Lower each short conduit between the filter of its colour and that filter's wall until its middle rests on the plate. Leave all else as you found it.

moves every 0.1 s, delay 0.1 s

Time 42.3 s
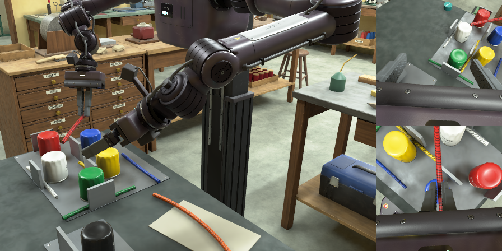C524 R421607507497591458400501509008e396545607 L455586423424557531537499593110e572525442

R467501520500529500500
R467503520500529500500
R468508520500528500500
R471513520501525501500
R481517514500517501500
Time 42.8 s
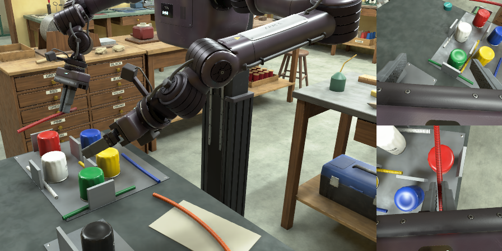C524 R403608518475591466420501561008e397543613 L455586424424557531537499593110e572525442

R491517507500508500500
R497511503500503500500
hold
hold
hold
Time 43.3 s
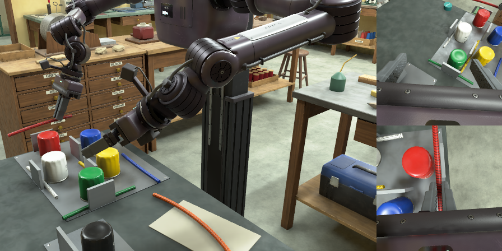C524 R396616522468591473436500577008e398545614 L455586424424557531537499593110e572525442

hold
R501510501
R502520501
R502525501
R501527501
R500526501
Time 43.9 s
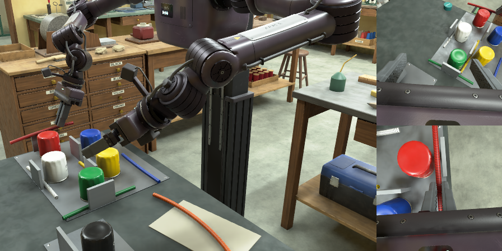C524 R396622522468591473436500577008e399547614 L455586424424557531537499593110e572525442

R500522502
R501517502
R501512501
R500510501
R500510501
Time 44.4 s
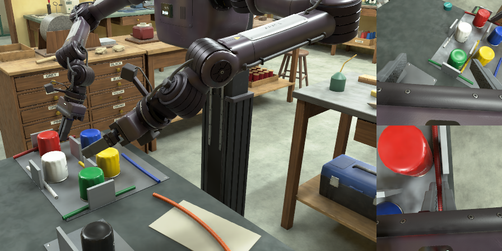C524 R396635522468591473436500576008e401551615 L455586424424557531537499593110e572525442

R501506501
hold
hold
hold
R500499501500500500510
R500499501500500500508
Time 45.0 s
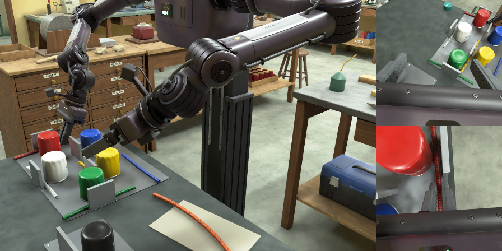C524 R396638522468591473436500576008e402551615 L455586424424557531537499593110e572525442

hold
hold
hold
hold
hold
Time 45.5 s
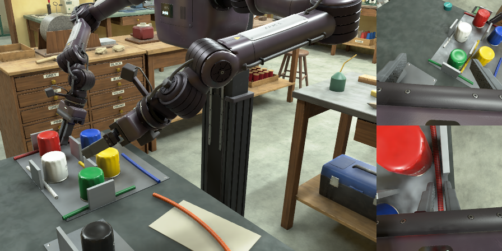C524 R396637522468591473436500576016e401551615 L455586424424557531537499593110e572525442

hold
R500487501
R500473501
R501460501500499500500
R505451500500497500508
R514451495500490500500
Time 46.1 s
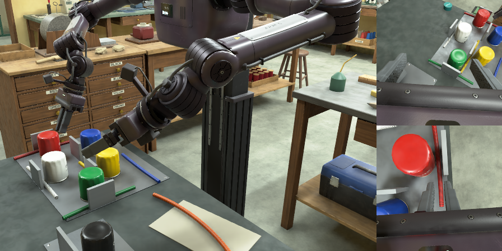C524 R396624522468591472434500576016e400549615 L455586424424557531537499593110e572525442

R524457491499482500500
R531471488499477500500
R535484487499474500500
R536493486498473500500
R535498487498473500500
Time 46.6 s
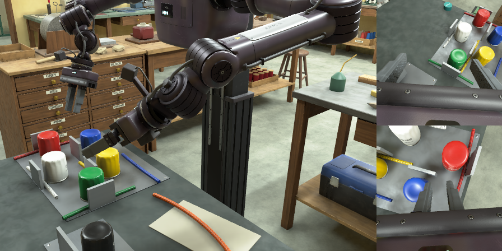C524 R412607516481590460410501545024e398544613 L455586424424557531537499593110e572525442

R534499488498473500500e499501494
R534499488498473500500
R534499489498473500500
R534499490498473500500
R535501490498473500500
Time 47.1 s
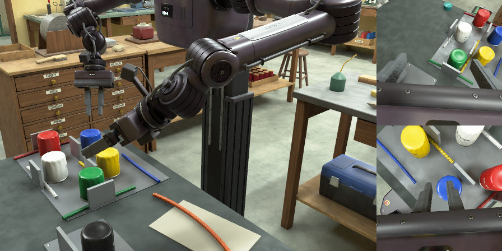C524 R431607508504588453400501494024e397546610 L455586424424557531537499593110e572525442

R536504489498473500500
R535512489498474500500
R534521490498475500500
R526532494499481500500
R516538497499488500500
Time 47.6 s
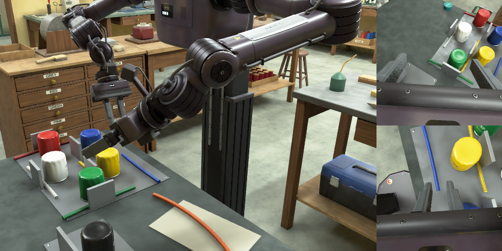C524 R450614501526587458415500447024e398551599 L455586423424557531537499593110e572525442

R507532500
R501521502
R499510502500500500500
hold
hold
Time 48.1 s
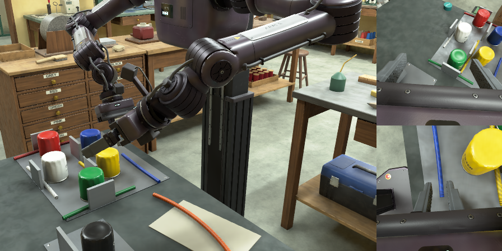C524 R452627501529587460420500441024e402557597 L455586424424557531537499593110e572525442

R502508497
R505517493499499500500
R505518492
R503514494
R504512497
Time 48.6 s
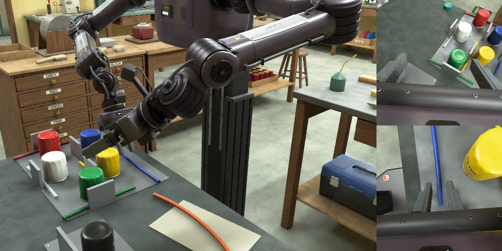C524 R454634498530587460420500440024e403560594 L455586424424557531537499593110e572525442

R503510498
hold
R500501501
R500500501500500500476
hold
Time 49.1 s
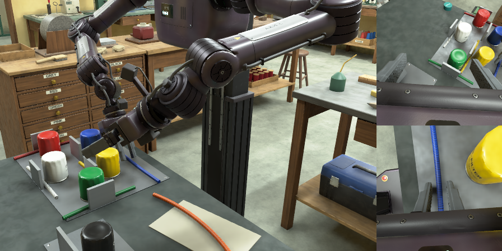C524 R455637497530587460420500440024e405562593 L455586424424557531537499593110e572525442

hold
hold
hold
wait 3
R500484501
R499468501
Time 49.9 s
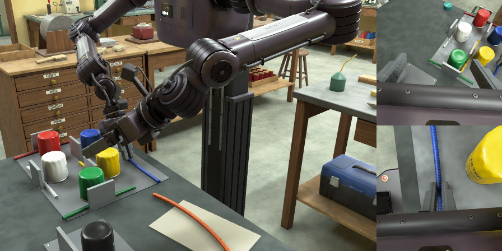C524 R455637496530587460420500440008e405562592 L455586424424557531537499593110e572525442

R498454502
R495446504
R480449509500499499500
R464459515
R452475520501498500500
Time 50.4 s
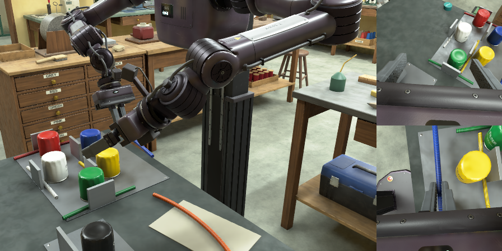C524 R451613498530586459420499440008e399552594 L455586423424557531537499593110e572525442

R445489522501498500500
R442497522500498499500
R442501522500498500500
R447509521500498500500
R455515518
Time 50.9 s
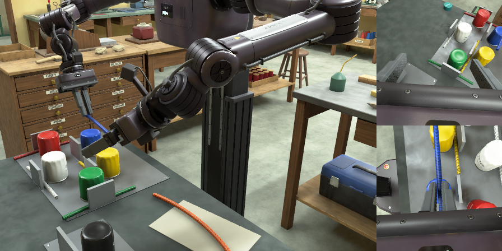C524 R421607509532586461423500437008e396541610 L455586424424557531537499593110e572525442

R472519512
R488518506500500501500
R497511502
R500503501
hold
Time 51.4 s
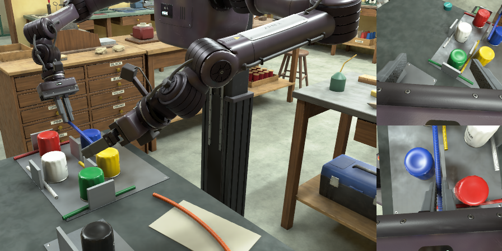C524 R407615514533586462423500436008e396541613 L455586424424557531537499593110e572525442

hold
hold
R502510500
R502520500
R502526500
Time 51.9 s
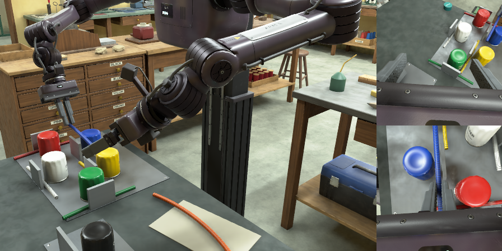C524 R408619514533587462423501436008e397542613 L455586424424557531537499593110e572525442

R501526501
R500525502
R500522501
R501518501
R501513501
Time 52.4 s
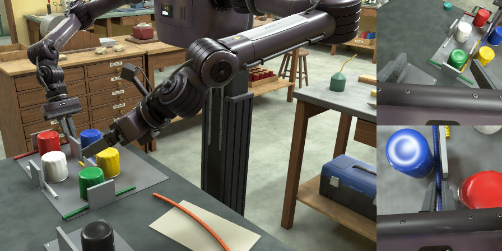C524 R408632514533586462423500436008e398547610 L455586424424557531537499593110e572525442

R500511501
R500509501
R500505501
hold
hold
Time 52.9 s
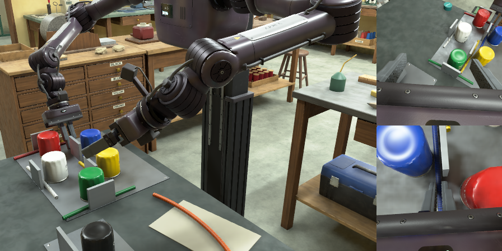C524 R408637514532586462423500436008e399549609 L455586424424557531537499593110e572525442

hold
R500500502500500500510
R500500502500500500508
hold
R501499501
hold
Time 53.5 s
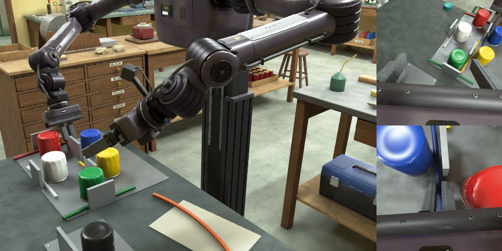C524 R408638514532587462423500436013e399549609 L455586424424557531537499593110e572525442

hold
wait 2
R500486501
R500472501
R499458501
R497449502499501499540
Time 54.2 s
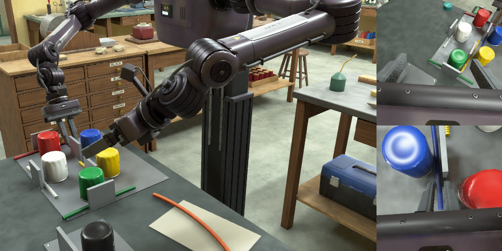C524 R408631514532587462423500436016e398547611 L455586424424557531537499593110e572525442

R490446505497503498540
R481448508494506497540
R469454511491511495540
R460463514488514494540
R454469517486516493540
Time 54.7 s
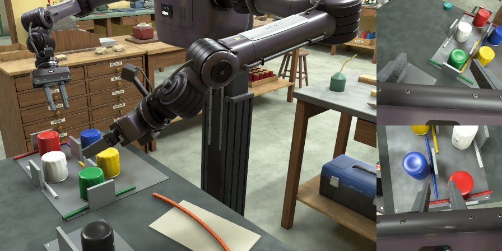C524 R399604517531581451417498444037e398536622 L455586424424557531537499593110e572525442

R451473518485517492540
R453476517486516493540
R458478515488515494538
R469483511491511496500
R481489507494507498500
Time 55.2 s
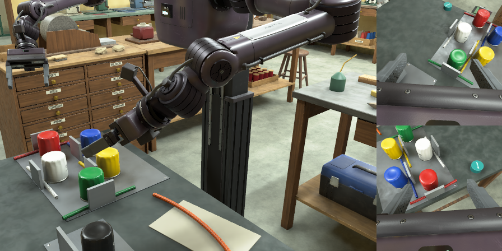C524 R374589526521562424404499472100e405529638 L455586424424557531537499593110e572525442

R491495503
R498499502499501500500
hold
hold
hold
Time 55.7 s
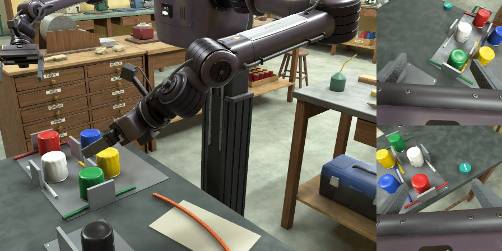C524 R368586528517557420402500479110e406527640 L455586424424557531537499593110e572525442

hold
R502499500
hold
hold
hold
hold
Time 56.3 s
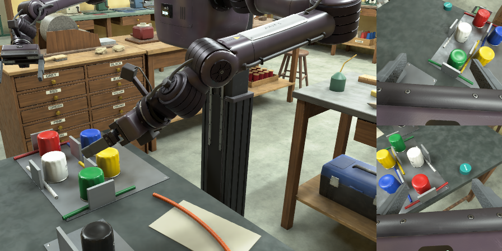C524 R368586528517557420402500479110e406527640 L455586424424557531537499593110e572525442

hold
hold
hold
hold
hold
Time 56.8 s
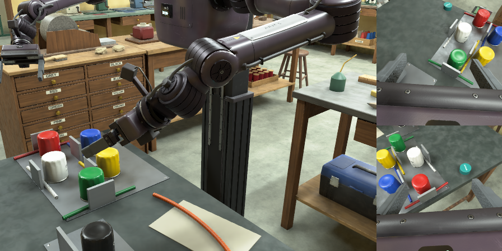C524 R368586528517557420402500479110e406527640 L455586424424557531537499593110e572525442

done
